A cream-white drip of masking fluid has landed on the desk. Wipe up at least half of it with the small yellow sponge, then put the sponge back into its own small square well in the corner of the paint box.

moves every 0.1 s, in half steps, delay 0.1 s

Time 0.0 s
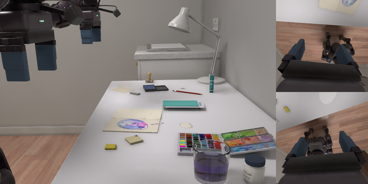C514 R454525381500600500484500401094e421491302 L460520517500600500485500401094e413494587

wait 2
L502502500500498500500
L506508503498496500500e498512502
L512514503496494500500e502524498
L516518504494492501500e504530496
L520524502494488501500e504538498
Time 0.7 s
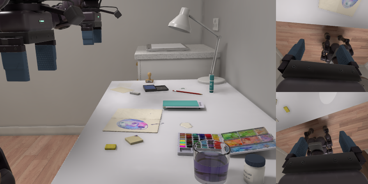C514 R454525381500600500484500401094e421491302 L462522518500600499487499401094e413496587

L524530500492486501500e507542495
L528538497492486503500e511550493
L531542493492486503500e515554487
L531548487490484503500e518562482
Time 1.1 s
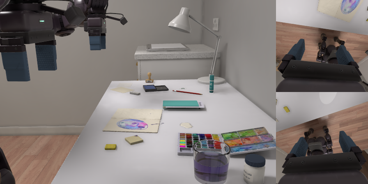C514 R454525381500600500484500401094e421491302 L467528518499600493497493400094e415505586

L534554479489484505500e522566478
L535560469491486505500e529570471
L538562460491488505500e536570463
L537564447491490507500e541570456
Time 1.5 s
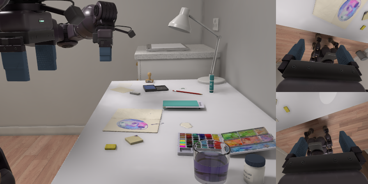C514 R454525381500600500484500401094e421491302 L474540513496599486508486401094e420519581

L534566437493492507500e545568448
L534564425495496506500e550562443
L529562412497498506500
L526558404500500504500
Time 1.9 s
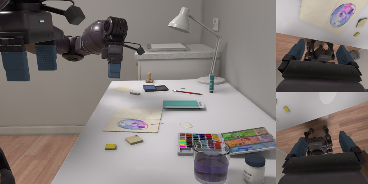C514 R454525381500600500484500401094e421491302 L481554500491598481514483403094e430533571

L522554398502502502500
L517548393502504502500e558534419
L513542391504506500500e558524419
L509534392506508497500e556518417
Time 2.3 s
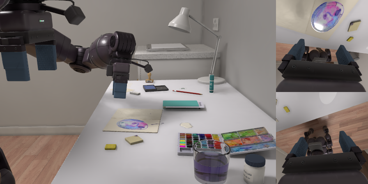C514 R454525381500600500484500401094e421491302 L486566478488598483513484402094e442543554

L502528396509510495500e552512419
L500522401509510495500e548504422
L497518409509510493500e542500426
L494516419509510491500e537498431
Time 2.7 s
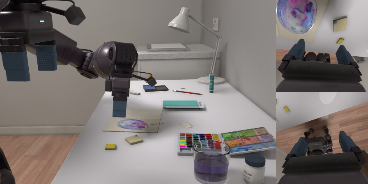C514 R454525381500600500484500401094e421491302 L487572453490599491505491401094e456545532

L493512429507510491500e532494439
L494508437507508493500e525492446
L495506447507506493500e521490452
L494504459505506492500e516492463
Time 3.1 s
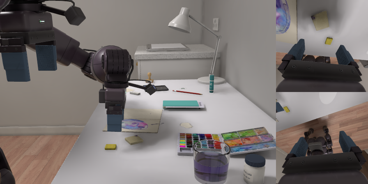C514 R454525381500600500484500401094e421491302 L486575438496600497498497400094e462544520

L497504472503504494500e513496475
L500502482502502496500e508496483
L499500492
hold
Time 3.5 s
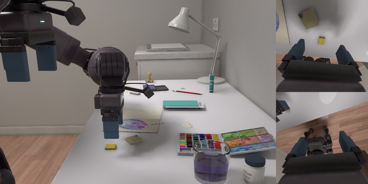C514 R454525381500600500484500401094e421491302 L485576432500600500496500400094e464543516

hold
hold
hold
L496510500500502500460
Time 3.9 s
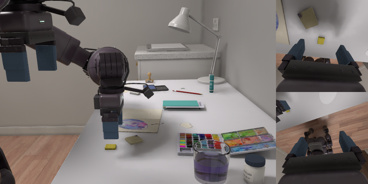C514 R454525381500600500484500401094e421491302 L485576432500600500496500400094e464543516

L492524501500502500460
L488538501498500500460
L488544503498500500500
L490538501500502500460
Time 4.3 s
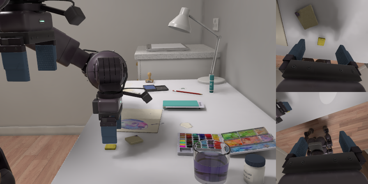C514 R454525381500600500484500401094e421491302 L484580432500600500495500400084e462545517

L494528501500500500468
L498522500
L500520500500500500480
L500512500
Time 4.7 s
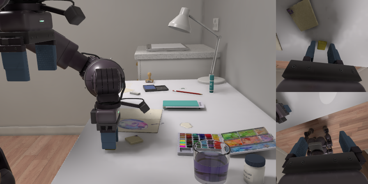C514 R454525381500600500484500401094e421491302 L482587432500600499495499400038e460548517

hold
L500502502
hold
hold
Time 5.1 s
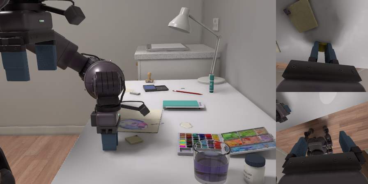C514 R454525381500600500484500401094e421491302 L482588432500600500494500400021e460549517

hold
L502486500
L504472502
L508450503
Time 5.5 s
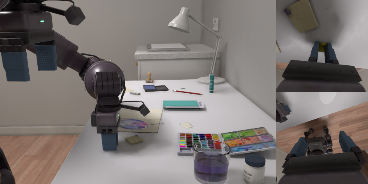C514 R454525381500600500484500401094e421491302 L482588433500600500494500400021e460548517

L512438505500502500500
L525438511
L536454518502502500500e521466510
L560472528
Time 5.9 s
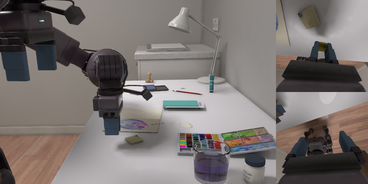C514 R454525381500600500484500401094e421491302 L485576434500600500493500400021e463544518

L577488536500502500500
L588496543
L592498545500502500500
L594500545500502498500
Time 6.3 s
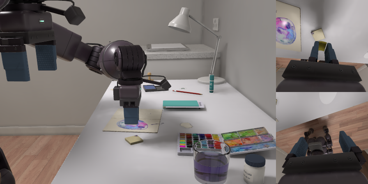C514 R454525381500600500484500401094e421491302 L500572441500600500492500400021e466537521

L596500546500502498500
L596500548500502498500
L594500545500502498500
L582500540
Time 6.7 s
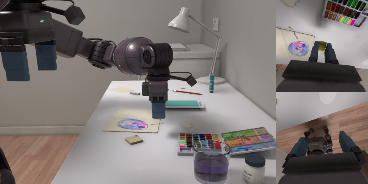C514 R454525381500600500484500401094e421491302 L520572451500600500491500400021e468532521

L571500533500502500500e516474483
L552500523
L533500515500502498500
L513502507
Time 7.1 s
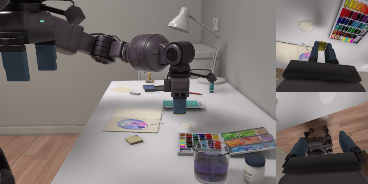C514 R454525381500600500484500401094e421491302 L536572459499600500489500401021e472527518

L506500503
hold
hold
R500502500 L498504500
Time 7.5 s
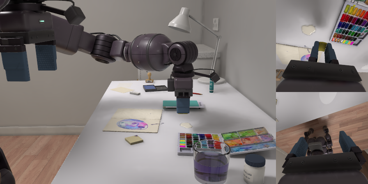C514 R454525381500600500484500401094e421491302 L538572460500600500489500401021e472527518

R500518500500500502500e510548503 L498522500500500502500e497538494
R502538500500500504500e524600504 L496544500502500504500e495582489
R504554498e531624507 L498562500e497608490
R504544500500500500500e531616509 L502548500e499602492
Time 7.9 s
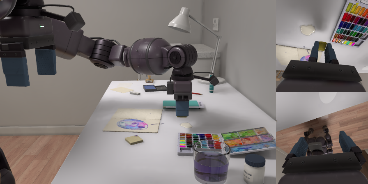C514 R454529381498600500483500401094e423501302 L537577459498600500489500401021e471535516

R496524502e527594511 L504514502500500496500e501580492
R496508500500500496500e519564512 L504494500499500494500e497554486
R500500500e509534509 L504494498e495528485
R500496500498500498500 L502494500
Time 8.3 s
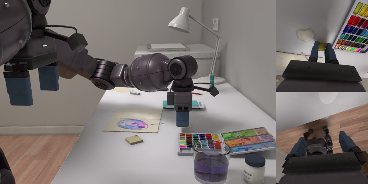C514 R454536381499600501483500401094e429521304 L537583459499600500489500401021e471553514

hold
hold
hold
hold
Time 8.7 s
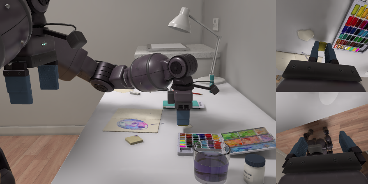C514 R454535381500600500483500401094e430522305 L537582459500600500489500401021e470554513

L498510504
R500502500 L495526506
L495534512502500500500
L496530516
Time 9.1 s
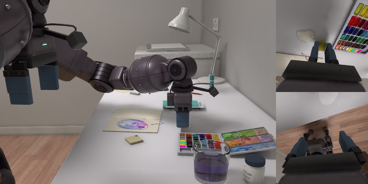C514 R454535381500600500483500401094e430522305 L537585460500600500489500401021e470555514

L499518526
L502508536
L504502541
L504502543
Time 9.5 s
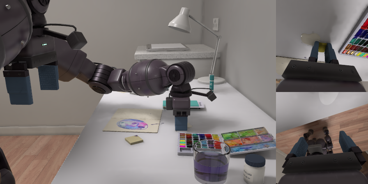C514 R454535381500600500483500401094e430522305 L537589465500600500489500401021e468556517

L504502541
L504502543
L504502541
L506502539
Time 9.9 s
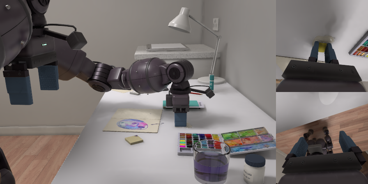C514 R454535381500600500483500401094e430522305 L538589474500600500489500401021e466556523

L509502535
L512502525
L512502505
L510500483
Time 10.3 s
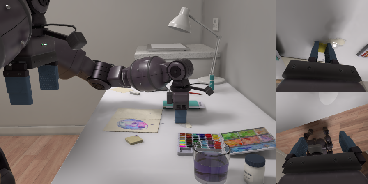C514 R454535381500600500483500401094e430522305 L539589481500600500489500401021e466555526

L503502468
L500500462
L496500459
L496500457
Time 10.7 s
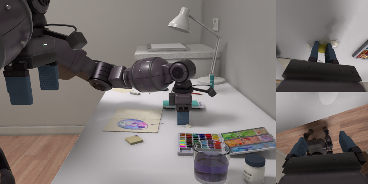C514 R454535381500600500483500401094e430522305 L540589476500600500489500401021e467555522

L494502459
L496500459
L498500462
L501500466
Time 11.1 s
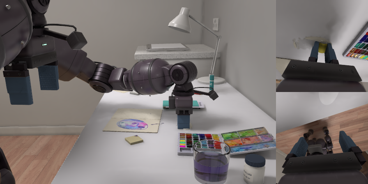C514 R454535381500600500483500401094e430522305 L539589467500600500489500401021e468555517

L507502487
L514500505
L514500525
L509500535
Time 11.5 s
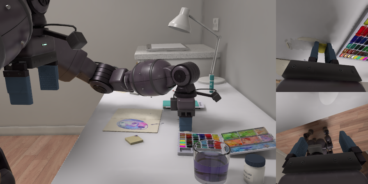C514 R454535381500600500483500401094e430522305 L541589464500600500488500401021e470554514

L506502541
L506500541
L504500541
L502500540
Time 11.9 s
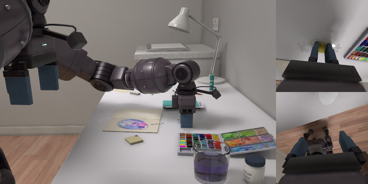C514 R454535381500600500483500401094e429522305 L542589471500600500489500401021e469554518

L504500541
L506500537
L512500521
L516500502
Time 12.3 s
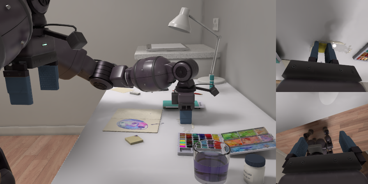C514 R454535381500600500483500401094e430522305 L543589481500600500489500401021e468553523

L510500481
L501500466
L496502461
L496502459
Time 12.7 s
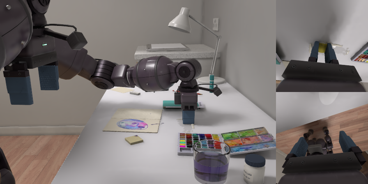C514 R454535381500600500483500401094e430522305 L545589477500600500489500401021e469553519

L496500459e508498481
L496500457
L496500459
L496500461
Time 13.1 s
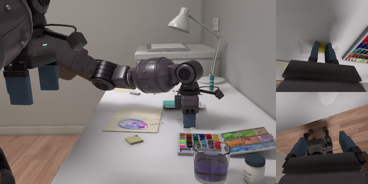C514 R454535381500600500483500401094e430523305 L544589468500600500489500401021e471553515

L496494463
L495488467
L498478480
L499474490
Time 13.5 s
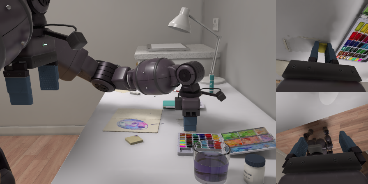C514 R454535381500600500483500401094e430523305 L543588461500600501489501401021e472553510

L500482496
hold
L500500500
hold
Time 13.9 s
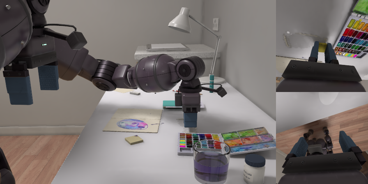C514 R454535381500600500483500401094e430523305 L543584459500600501489500401021e473551509

hold
hold
L497500512
L495500528
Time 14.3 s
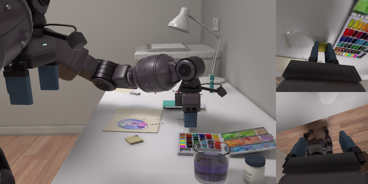C514 R454535381500600500483500401094e430523305 L543584459500600500489500401021e473551509

L491500551
L485498569
L481500587
L480498597
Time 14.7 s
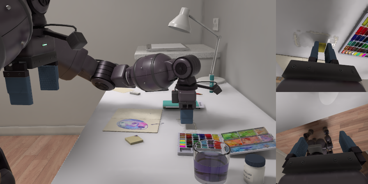C514 R454535381500600500483500401094e430523305 L541584469500600500489500401021e470553517

L481500593500500500500
L484500579
L491510555
L495522534
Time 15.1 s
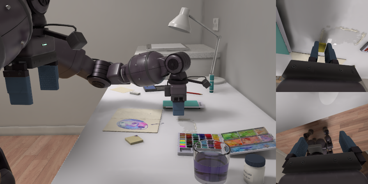C514 R454535381500600500483500401094e430523305 L537584488500600500489500401021e464554532

L501524514
L504520502
L509510493
L511504489
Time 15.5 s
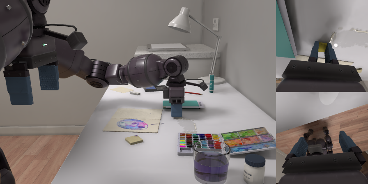C514 R454535381500600500483500401094e430523305 L537589492500600500489500401021e462555534

L515500487
L513500487
L513500487
L513500487
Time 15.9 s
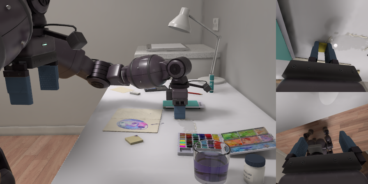C514 R454535381500600500483500401094e430523305 L540589490500600500489500401021e464554531

L513500487
L513500487
L513500487
L511500487
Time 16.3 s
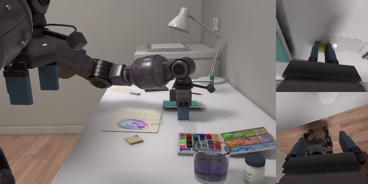C514 R454535381500600500483500401094e430523305 L543589487500600500489500401021e466553528

L513500487
L513500487
L513500489
L513500489
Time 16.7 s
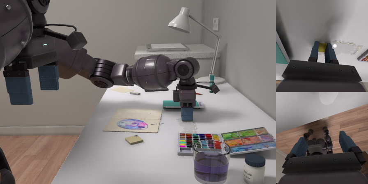C514 R454535381500600500483500401094e430523305 L545589484500600500489500401021e468552524

L513500487
L511500487
L513500487
L515500487
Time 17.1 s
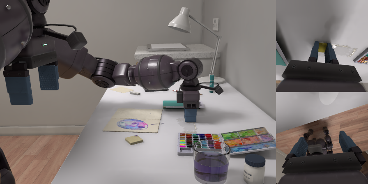C514 R454535381500600500483500401094e430523305 L548589482500600500489500401021e470551521

L513500487
L511500489
L513500487
L513500487
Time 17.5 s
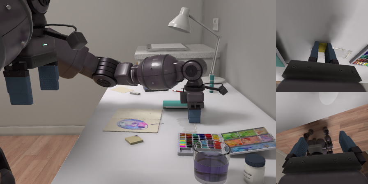C514 R454535381500600500483500401094e430523305 L551588479500600500489500401021e472550517

L513500487
L513498487
L511492487
L511484489
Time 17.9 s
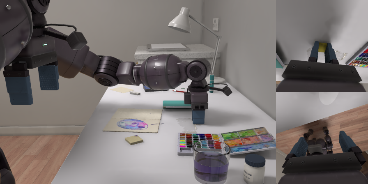C514 R454535381500600500483500401094e430523305 L554588476500600500488500401021e474548512

L509478493
L507476495
L504484496
hold
